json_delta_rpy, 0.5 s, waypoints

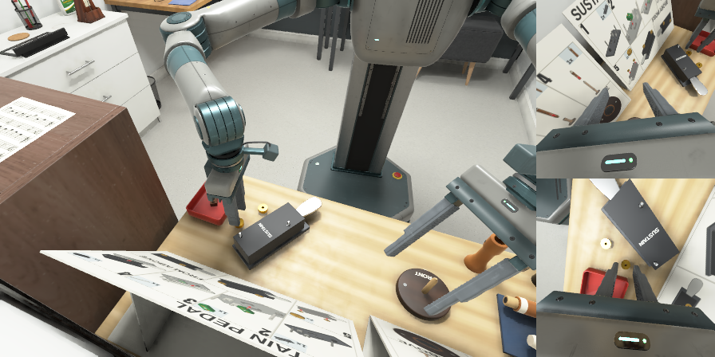R 674 -332 50, 0 0 -100, 100 2 0, 35. L 812 1 183, 36 -54 -76, -83 -56 1, 80. Base. Camera 1035 -145 590, -65 -19 -73, -25 97 -3

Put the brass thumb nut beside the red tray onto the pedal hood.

{"right": {"position": {"x": -0.2, "y": -0.1, "z": -33.1}, "rotation": {"roll": 0.1, "pitch": 0.0, "yaw": 0.5}}, "left": {"position": {"x": -0.1, "y": 0.0, "z": -0.2}, "rotation": {"roll": 0.0, "pitch": -0.1, "yaw": 0.2}}}
